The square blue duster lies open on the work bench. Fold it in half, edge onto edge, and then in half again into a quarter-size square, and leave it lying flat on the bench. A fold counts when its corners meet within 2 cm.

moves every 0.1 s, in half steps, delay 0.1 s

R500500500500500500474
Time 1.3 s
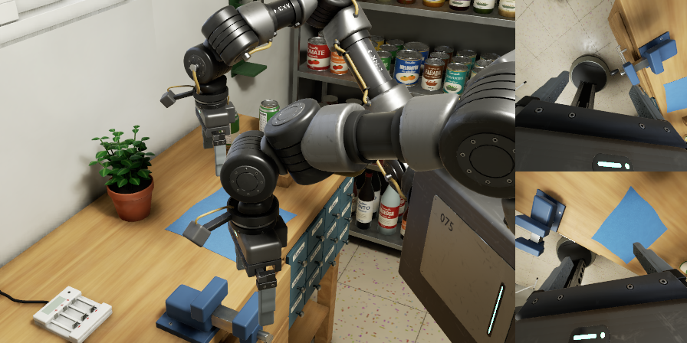C532 R479653501500600500472500596110e536574528 L500651400500600500472500596110e560565364

R508506510500504502500
R521518525500510502500
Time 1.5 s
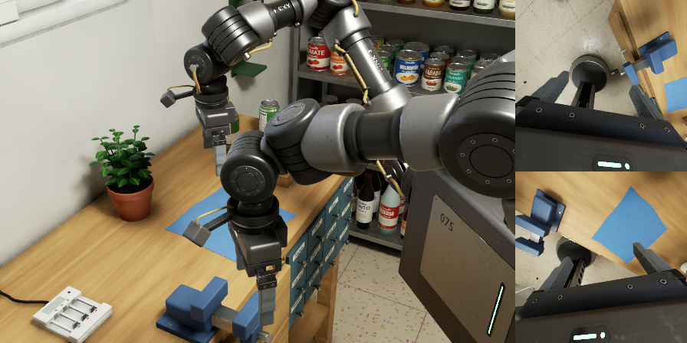C532 R479653502500600500472500596105e537575529 L500651400500600500472500596110e560565364

R536544546501518504500
R548576565501528506500e541552580
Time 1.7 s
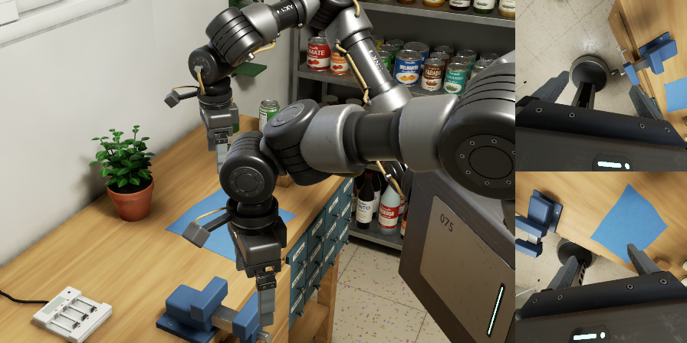C532 R483657506499600500478499597084e539578534 L500651400500600500472500596110e560565364

R549604571500534508500e542564584
R544618566500536510500e533578584
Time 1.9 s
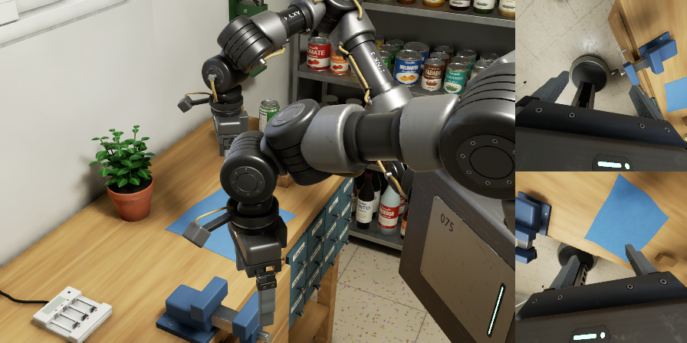C532 R487666513496600501489499599084e544584543 L500651401500600500472500596110e560566364

R534628555500536510500
R526632545500534508500
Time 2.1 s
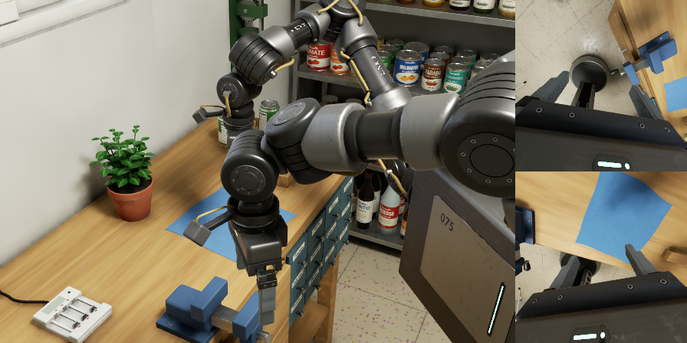C532 R491678519492600501501499600084e546593551 L500651401500600500472500596110e560565364

R517630539500534508500
R509620531500530508500
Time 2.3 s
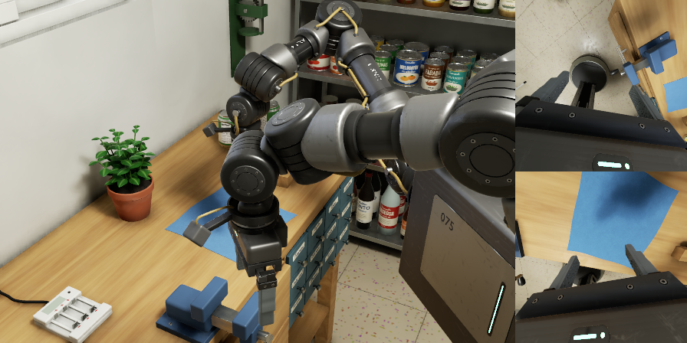C532 R493692523490599502512500599084e546603557 L500651400500600500472500596110e560565364

R503596521501526506500
R501570513501518504500
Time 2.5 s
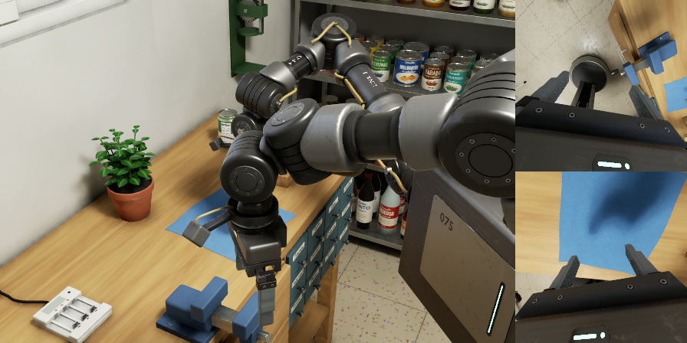C532 R493702525488599502522500598084e545611560 L500651401500600500472500596110e560565364

R499540504501510502500
R500518500501504502500
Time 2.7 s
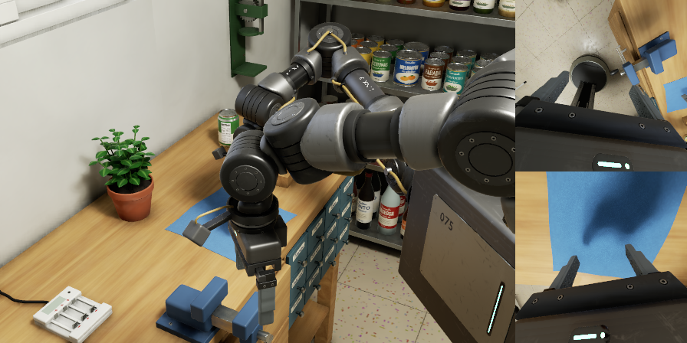C532 R493707526487599503526500597084e544615561 L500651401500600500472500596110e560565364

hold
hold
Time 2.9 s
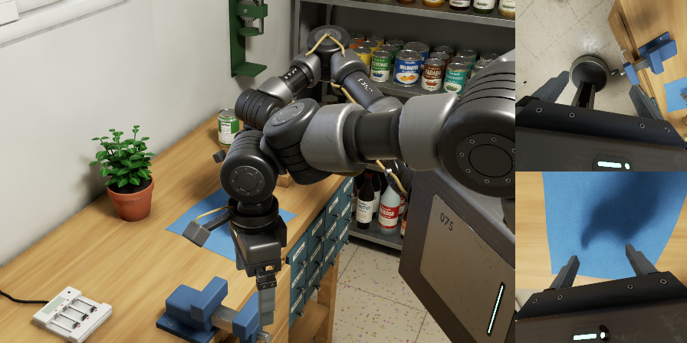C532 R493708526486599504526500596084e544616561 L500651400500600500472500596110e560565364

R500498500
R500502500
R500522500
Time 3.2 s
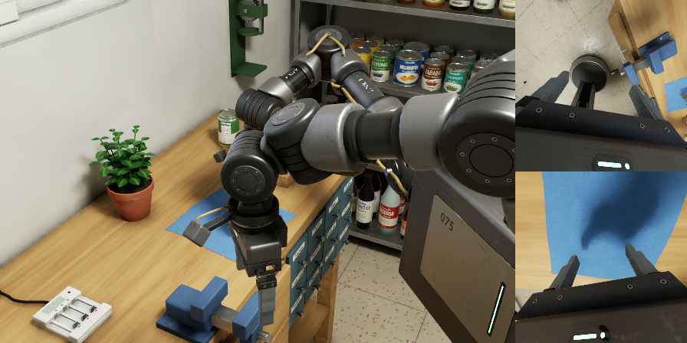C532 R493708526486599504526500597084e544616561 L500651401500600500472500596110e560565364

R500540500
R500544500
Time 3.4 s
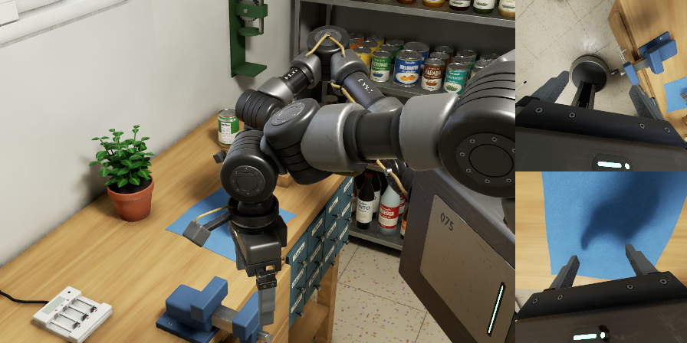C532 R493710526486599504526500597084e543618561 L500651400500600500472500596110e560565364

R498532500
R500518498
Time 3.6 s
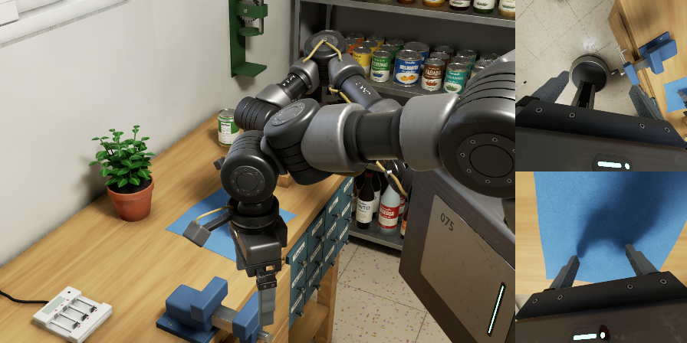C532 R493714526487599504526500597084e542621562 L500651401500600500472500596110e560565364

R500510498
R502508499
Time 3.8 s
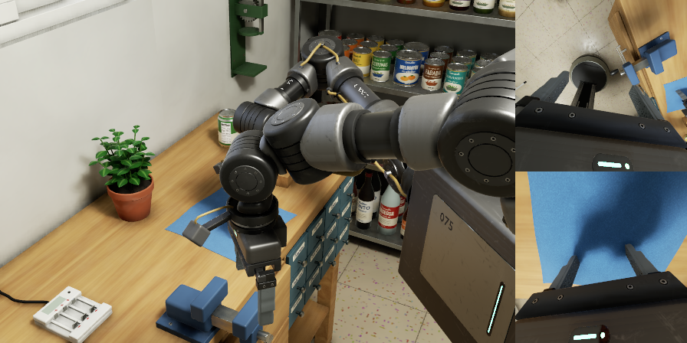C532 R493716526486599504526500597084e542622562 L500651401500600500472500596110e560565364

R504506501
R512506503
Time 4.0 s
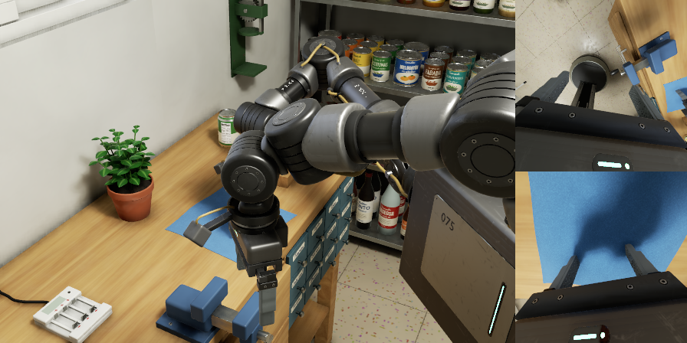C532 R493716526486599504526500597084e542622562 L500651400500600500472500596110e560565364

R525506508500496498500
R544506513500494498500
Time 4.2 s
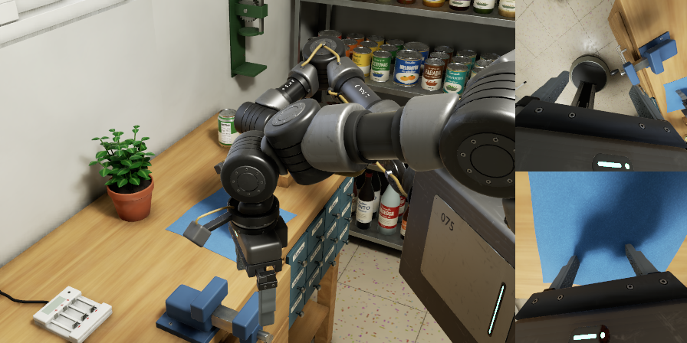C532 R494716526486599504526500597084e543621562 L500651400500600500472500596110e560565364

R559504518500490498500 L502498500
R567504520500490500500
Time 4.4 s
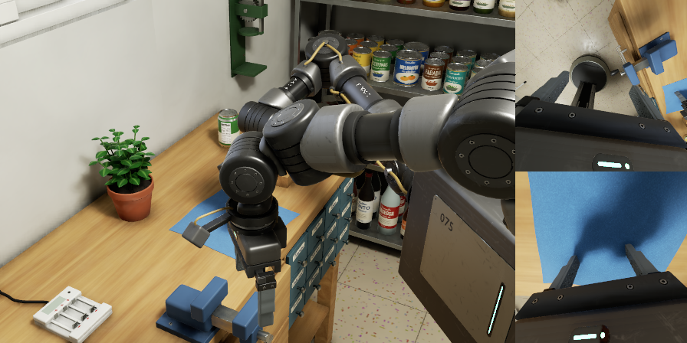C532 R498716527486599503524500597084e547618563 L500651400500600500472500596110e560565364

R565504522500490500500
R561504519500492498500
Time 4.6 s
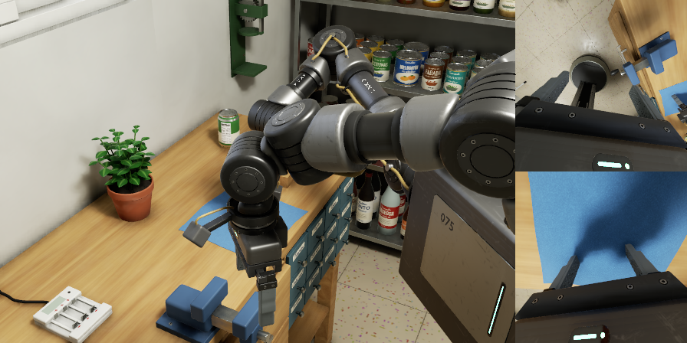C532 R504716529485599503520500598084e552612563 L500651400500600500472500596110e560565364

R554504517500492498500
R540504512500494498500
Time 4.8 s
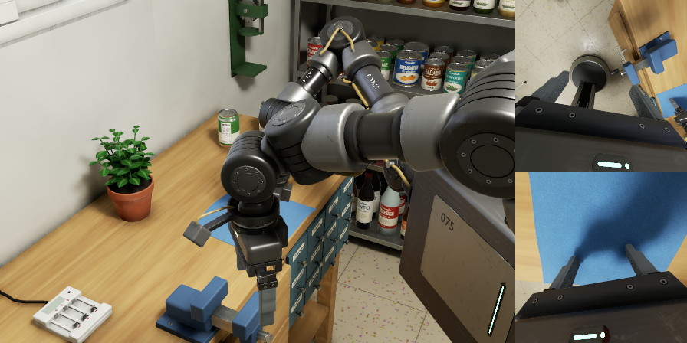C532 R510716531486599503518500598084e556608562 L500651400500600500472500596110e560565364

R529506509500496498500
R517506506
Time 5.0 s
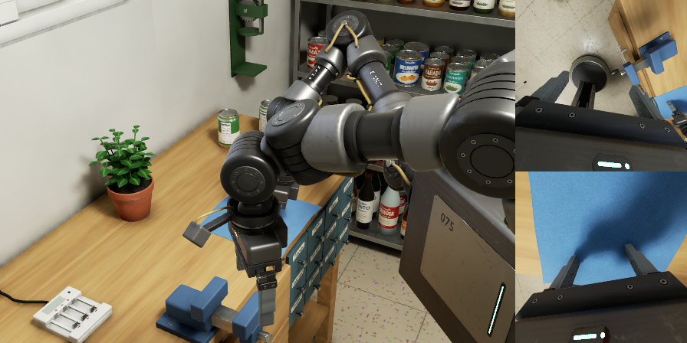C532 R513716532485599502516500599084e558607562 L500651400500600500472500596110e560565364

hold
hold
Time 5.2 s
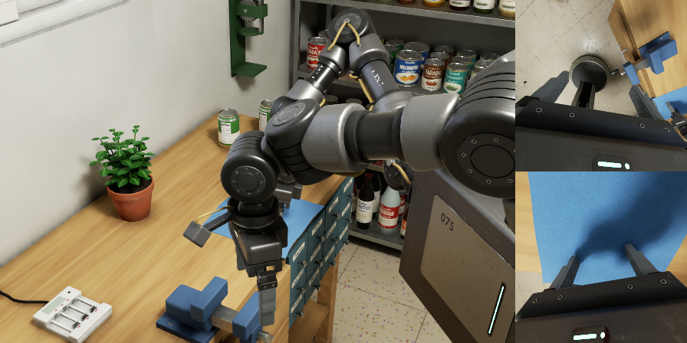C532 R514716532486599502515500599084e558606562 L500651400500600500472500596110e560565364

hold
R504504501
R504500501 L500494502
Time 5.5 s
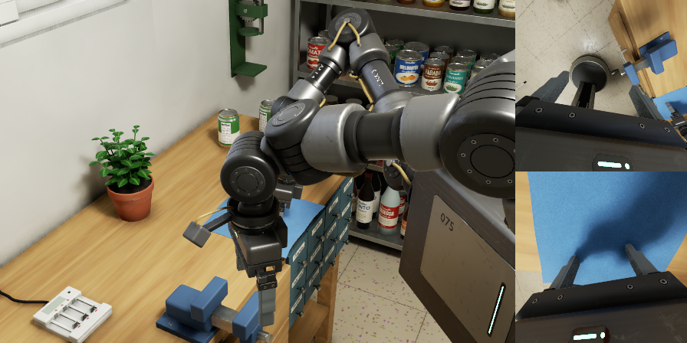C532 R514716532486599502515500599084e558606562 L500651400500600500472500596110e560565364

R504490501e500488500 L500484502e500486500
R502476500e500474500 L500474500e500474500
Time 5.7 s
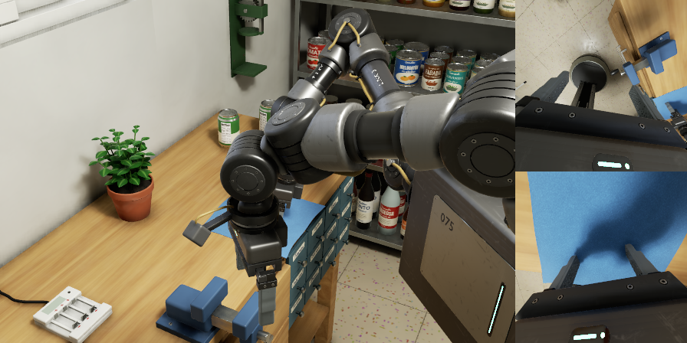C532 R514715532486599502515500599084e558606562 L500650400500600500472500596110e560565364

R500462500e500462500 L500464498e498462500
R500454500e502454500 L502456499e500456500
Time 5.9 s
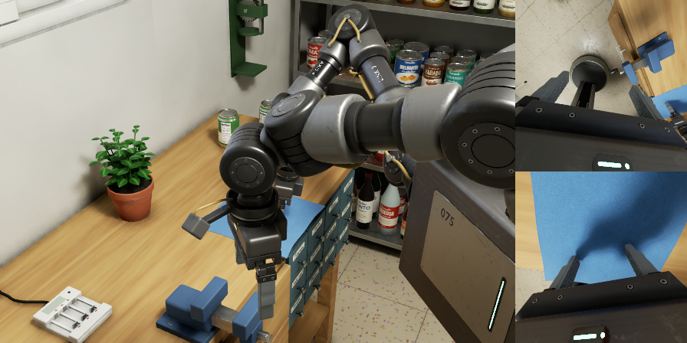C532 R514712532486599502515500599084e558602562 L500647400500600500472500596110e560561364

R500446500e504446499 L500444498e504450501
R500444500e507444497 L500442500e504450501
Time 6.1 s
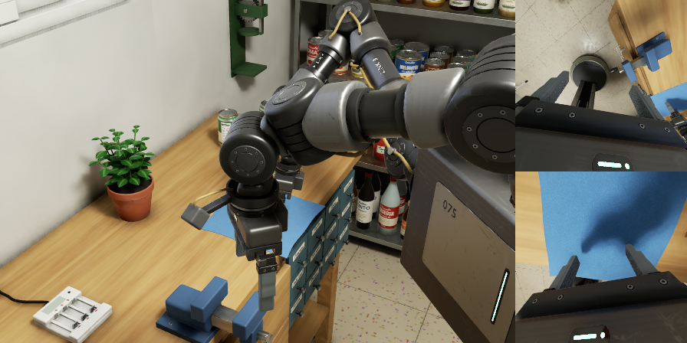C532 R514706532486599502515500599084e559597562 L500641400500600500472500596110e561556364

R502448500e504450499 L500450500e502454500
R502452500e502454500 L502456500e500454500
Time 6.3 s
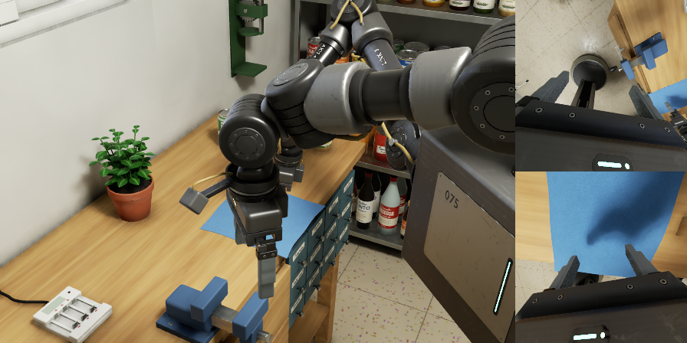C532 R515701532486599503515500599084e559592562 L500636400500600500472500596110e561552364

R500456498e500454500 L500456500e500454500
R499458498e500456500 L500458500e498456500
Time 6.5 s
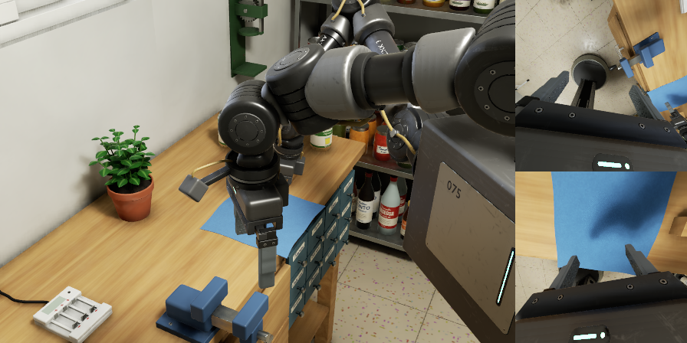C532 R515697532486599503515500599084e559587562 L500632400500600500472500596110e561547365

R500460500e500458500 L500458498e498458500
R500456500e502456500 L500456498e500456500
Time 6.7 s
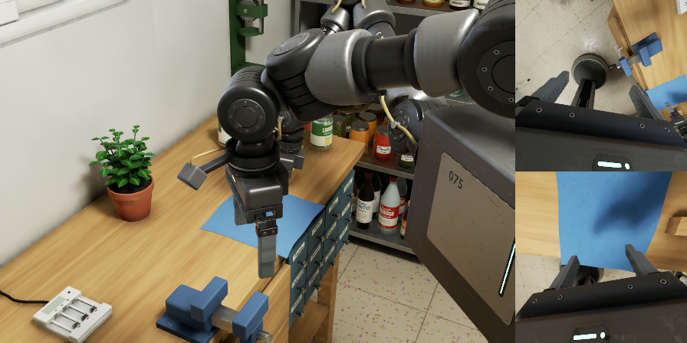C532 R514693532486599502515500599084e559583562 L500628400500600500472500596110e561543364

R500456500e502456500 L500456500e500456500
R500456498e502456500 L500456500e500456500
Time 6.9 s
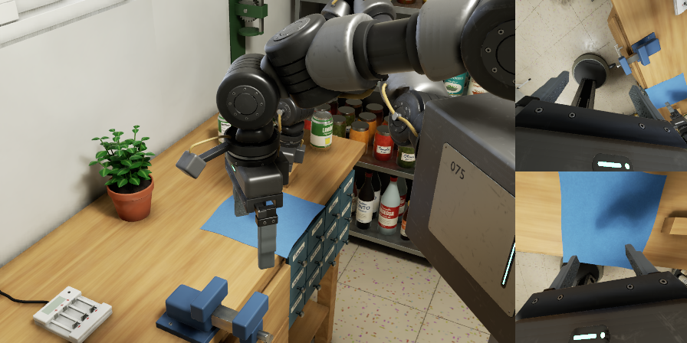C532 R514688532486599502515500599084e559579562 L500623400500600500472500596110e561539365

R500458498e500458500 L502460500e498458500
R500458500e500458500 L500458498e500456500
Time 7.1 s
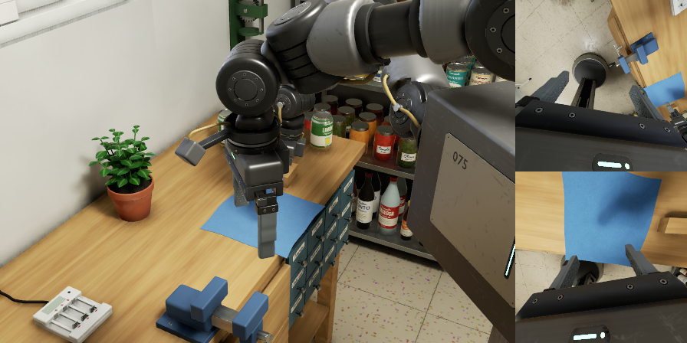C532 R515684532486599502515500599084e559575562 L500619400500600500472500596110e561535365

R500456500e502456500 L500456498e500456500
R500456500e502456500 L500456498e500456500
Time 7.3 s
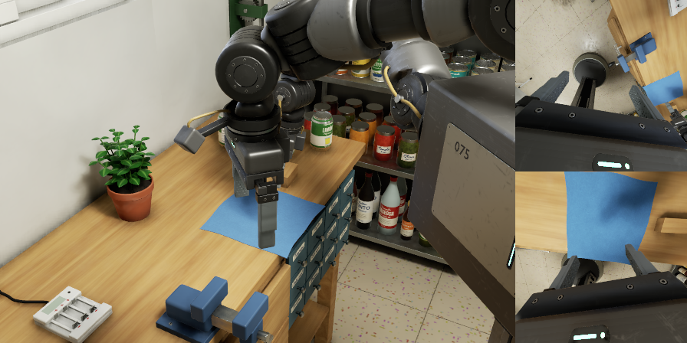C532 R514680532486599502515500599084e559571562 L500615400500600500472500596110e561530364

R500458500e500458500 L500458500e498456500
R500454500e502454500 L500456500e500454500
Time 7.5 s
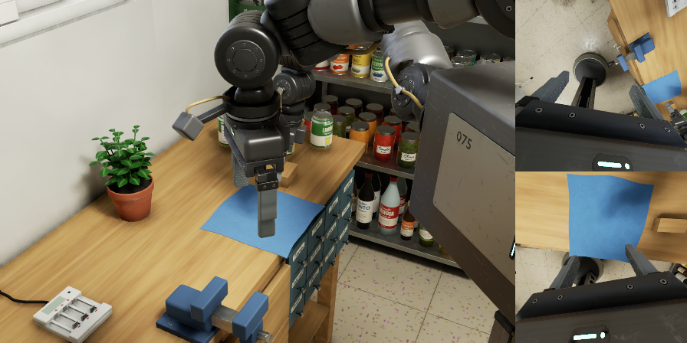C532 R514676532486599502515500599084e559566562 L500611400500600500472500596110e561526364

R500454498e502454500 L500454500e500454500
R500456498e502454500 L500456500e500454500
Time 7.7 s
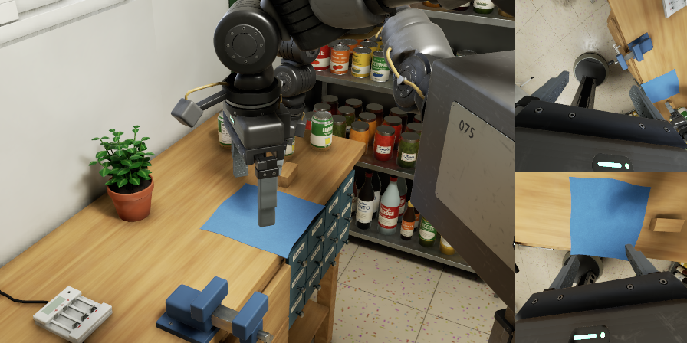C532 R514671532486599502515500599084e559562562 L500606400500600500472500596110e561522365

R500458498e500456500 L502458500e498456500
R500456500e502454500 L500456498e500456500
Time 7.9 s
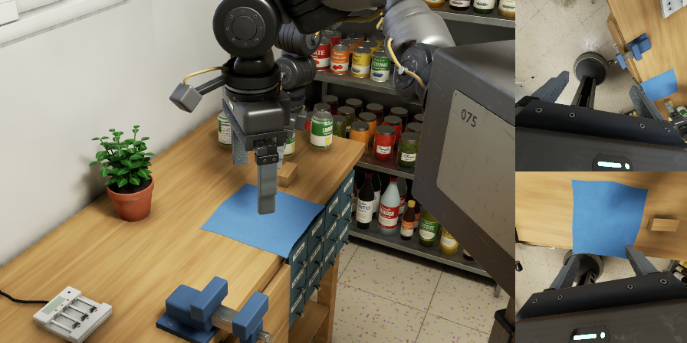C532 R515667532486599502515500599084e559558562 L500602400500600500472500596110e561517365

R500456500e502456500 L500456498e500456500
R500456500e502456500 L500456498e500456500
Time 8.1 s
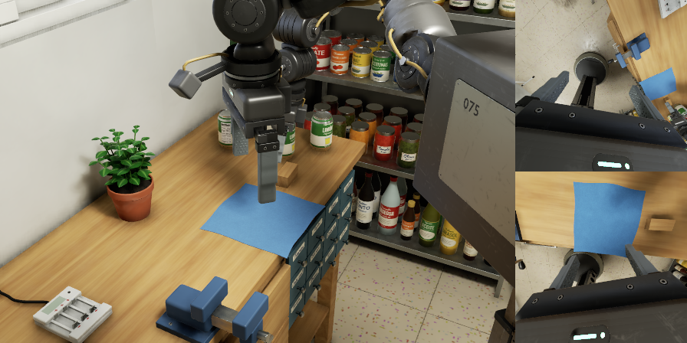C532 R514663532486599502515500599084e559553562 L500598400500600500472500596110e561513365

R502462500e500460502 L502462500e498458500
R500470500e495466503 L500470500e494460499
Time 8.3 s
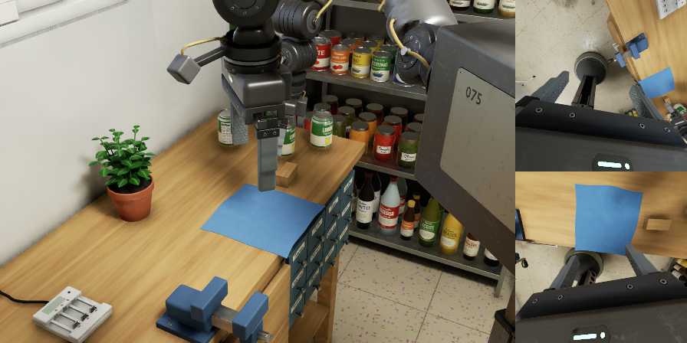C532 R515659532486599502515500599084e559549562 L500594400500600500472500596110e561509364

R500482500e497478503 L500480500e494472499
hold
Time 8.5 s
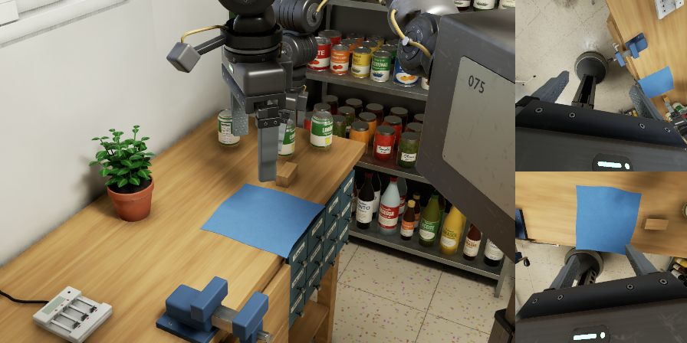C532 R515656532486599503515500599084e558547562 L500591400500600500472500596110e560506364

R500498498
hold
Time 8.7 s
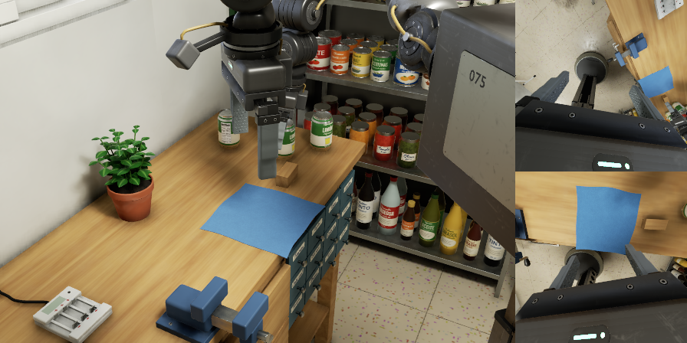C532 R514657532486599502515500599084e558547562 L500592400500600500472500596110e560505364

hold
hold
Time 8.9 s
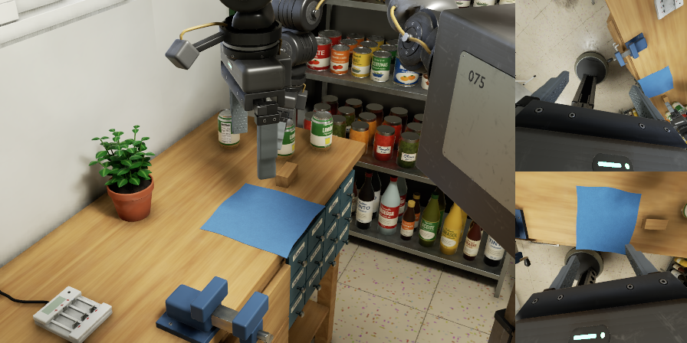C532 R514656532486599503515500599084e558547562 L500591400500600500472500596110e560506364

R502512500497504505460
R504530501493508511460
